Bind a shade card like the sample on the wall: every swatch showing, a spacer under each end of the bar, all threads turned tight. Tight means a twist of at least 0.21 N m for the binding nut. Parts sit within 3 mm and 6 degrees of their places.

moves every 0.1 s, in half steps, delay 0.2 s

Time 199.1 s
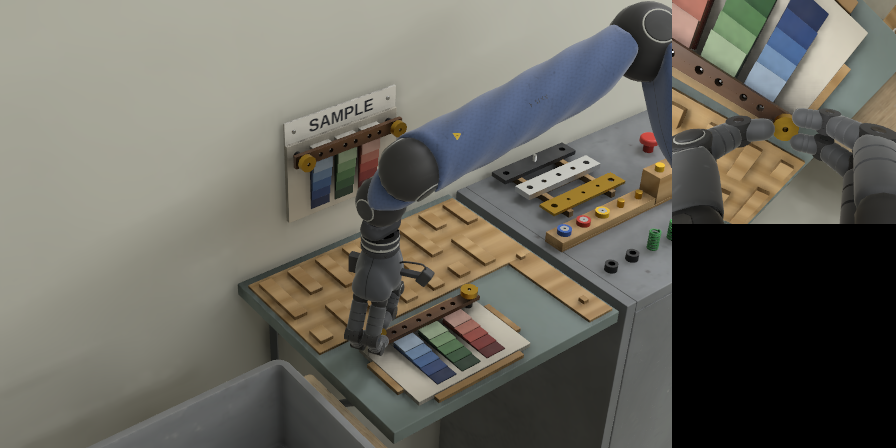C536 R520800589500600500453500412017t500478658i515518659m485518660e621689629

R500500496500594500500
R500500496500594500500t500504499m500496498e496524518
R499500497500594500500t500502499i500498499m500498499
R500500496500594500500t500499500i500500501m500500501
R499500497500570500500t500498500i500502500m500502500e496518512
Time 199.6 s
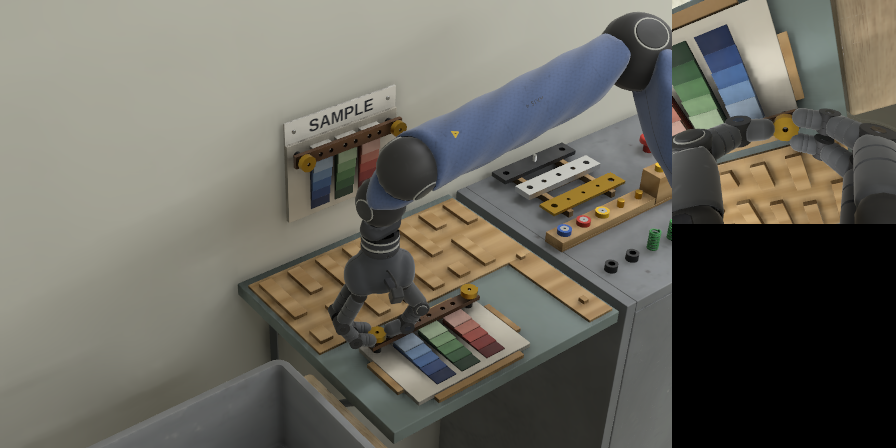C536 R520800589500600500401500483017t500478658i515518659m485518659e619695633

R501500498500498500500t500497500i500503500m500503500
R501498498500432500500t500497500i500504500m500504500
R501496498500406500500t500496500i500506500m500506500e504480487
R499496497500402500500t500498500
R499498497500402500500t500499501e504478484
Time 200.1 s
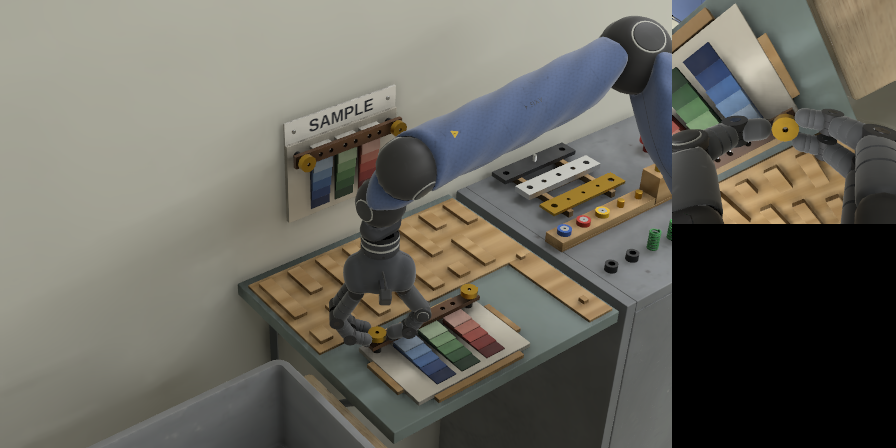C536 R520800589500600500401500487025t500474658i515522660m485521660e619697635

R499498497500404500500m500502500
R501498498500404500500
R499498497500402500500e504476482
R498496499502402501500
R497496496502404501500
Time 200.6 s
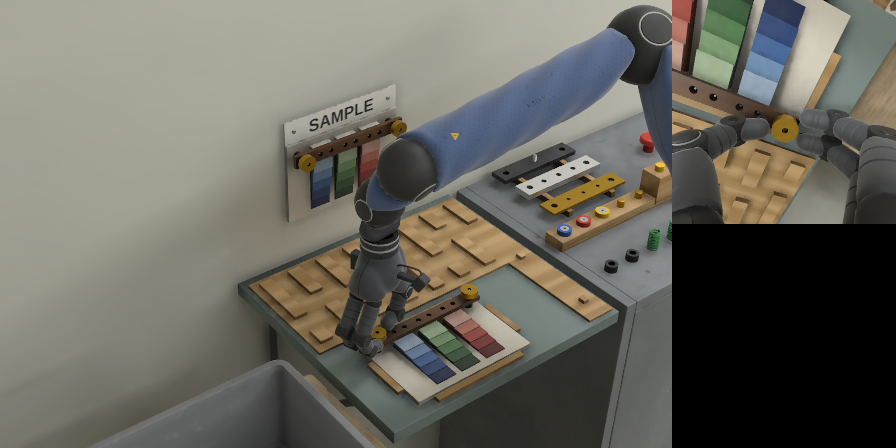C536 R520801589500600500451500413031t500473659i515526660m485526660e620691630

R499498497500404500500e504478482
R499498497500404500500
R499496497500404500500e505476480
R499498497500404500500
R499498497500404500500e504478478
